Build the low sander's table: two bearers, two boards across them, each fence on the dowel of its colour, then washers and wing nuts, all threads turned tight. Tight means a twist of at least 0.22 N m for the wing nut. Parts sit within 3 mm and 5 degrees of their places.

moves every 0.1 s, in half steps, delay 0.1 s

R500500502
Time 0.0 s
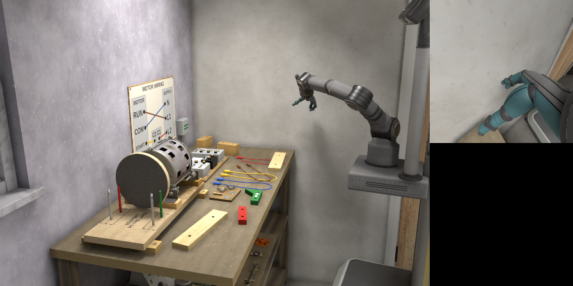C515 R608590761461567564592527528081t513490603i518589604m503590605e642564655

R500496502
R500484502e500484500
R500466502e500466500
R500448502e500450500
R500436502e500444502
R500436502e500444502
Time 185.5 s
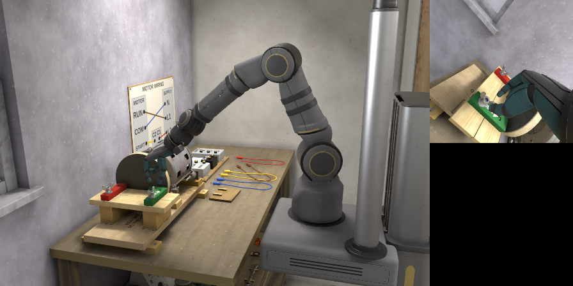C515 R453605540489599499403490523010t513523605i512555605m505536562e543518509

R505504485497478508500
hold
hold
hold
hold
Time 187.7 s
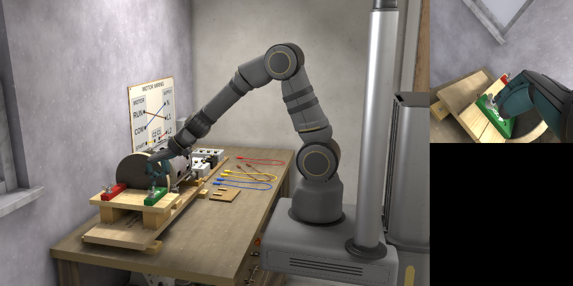C515 R454606537486599496402486513000t520539569i514543605m505537567e544517512

R500514500
R499528498i500498500
R499536498
R496534498
R482524495
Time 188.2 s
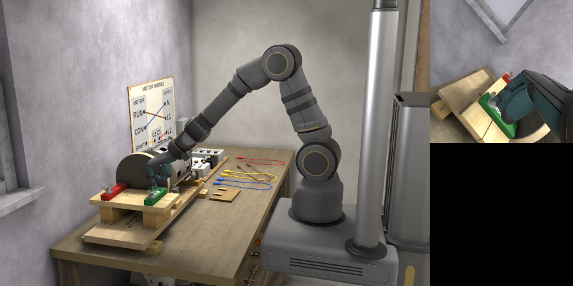C515 R453610537486599496402486513000t518537568i515539604m505537562e541519514

R467512492
R456504501
R456500517
R471498536i500502501
R491498548i499504502
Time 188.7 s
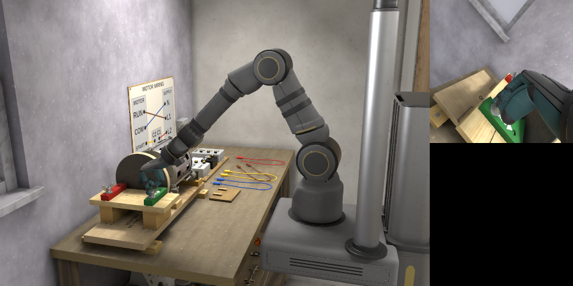C515 R447613537486599496402486513000t518537568i515536603m505537562e536521515

R519500549i499503501
R538498541i499503501
R550500520i499503501
R550500496
R537500473
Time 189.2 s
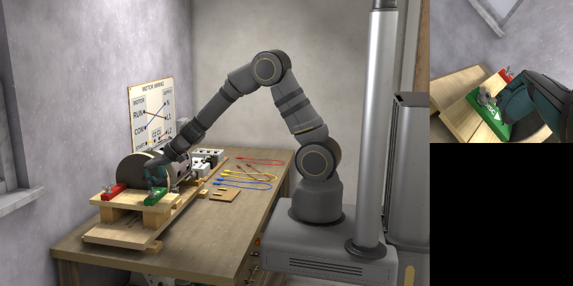C515 R451613545486599496402486513000t518537568i514543606m505537562e539521517

R518500457
R492500451
R470500454i501497499
R455500473i501496499
R448500489
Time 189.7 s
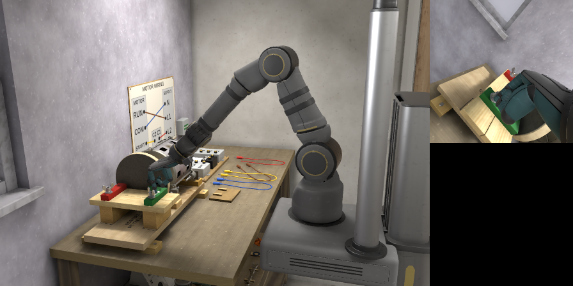C515 R452613537486599497402486514000t518537568i515540604m505537562e539520515

R456500517i500499500
R471500536i499503501
R495500549i499503501
R516500552i499504501
R536500541i499504501
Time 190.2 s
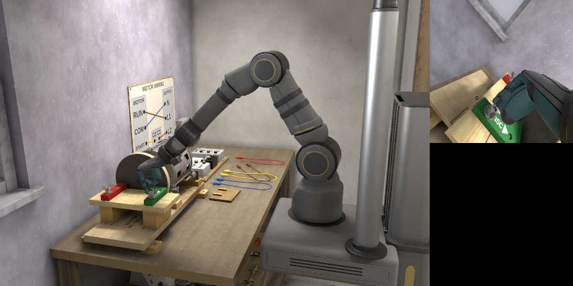C515 R446613541486599496402486513000t518537568i515537603m505537562e535522517

R548500524
R548500498i500500501
R539500474i500499500
R517500456i500499500
R495500451i500497499
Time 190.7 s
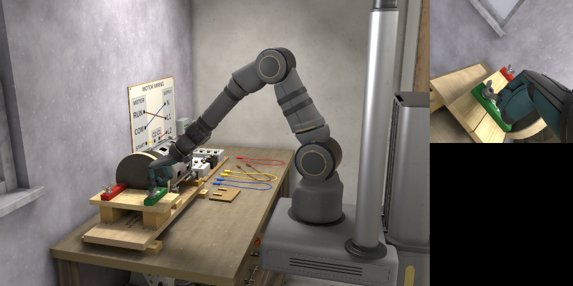C515 R454613543485599497402486514000t518537568i514544606m505537562e541519516

R472500456i500496499
R457500469
R450502491i500498499
R454502514
R471500536
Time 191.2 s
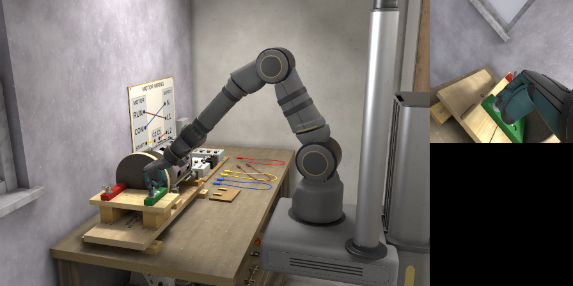C515 R448613536486599496402486513000t518537568i515536603m505537562e536521516

R491500550i499505502
R515500551i499506503
R535498543e514494504
R549500523i499503501
R550498499
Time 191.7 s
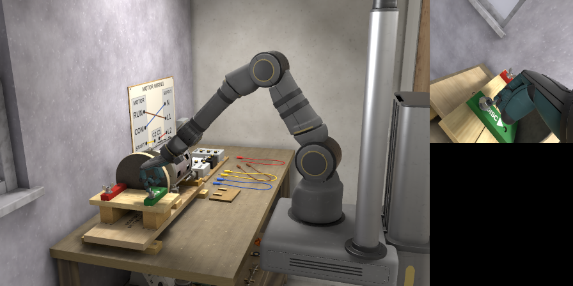C515 R449613545486599496402486513000t518537568i514542605m505537562e537522517

R537500476i500499499
R520500459i500497499
R495500451
R473500454i500498499
R459500472
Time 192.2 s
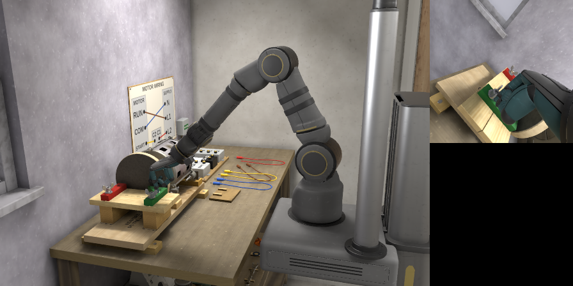C515 R454613539486599497402486514000t518537568i514540605m505537562e540520515

R454500490i500501500
R467500502i499503501
R481500503i499505502
R493500504
hold
